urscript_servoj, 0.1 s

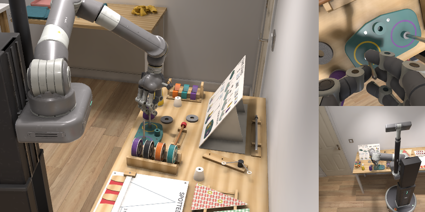R joints -97 66 -64 109 44 76 112, 369 356 112, -10 -11 -99, -66 -73 15, 2, tips 0 -12 176, 30 -2 175, 0 13 179, -30 2 175. Torso joints 900. Base. Camera 417 -1145 1010, 0 86 -51, 100 1 1
servoj([-1.6883, 1.1486, -1.1137, 1.9087, 0.7673, 1.3344, 1.9566])
rq_move(251)
set_thumb([0.000, -0.012, 0.176])
set_index([0.030, -0.002, 0.175])
set_middle([0.000, 0.013, 0.179])
set_ring([-0.030, 0.002, 0.175])
set_torso([0.900])
set_base([0.000, 0.000, 0.0000])

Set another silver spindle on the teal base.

servoj([-1.6808, 1.1911, -1.1582, 1.9197, 0.8230, 1.4278, 2.2216])
rq_move(255)
set_thumb([0.000, -0.006, 0.174])
set_index([0.030, -0.003, 0.175])
set_middle([0.000, 0.003, 0.175])
set_base([0.000, 0.000, -0.0006])
